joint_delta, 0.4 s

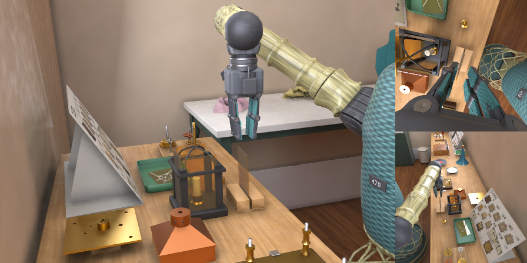R joints 134 44 75 124 -56 -86 -10, 516 -95 196, 1 1 -100, -100 7 -1, 24. Torso joints 416. Camera 846 747 462, -24 -93 -28, -97 26 -4

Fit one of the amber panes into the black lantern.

R484502500511484509507500 T501
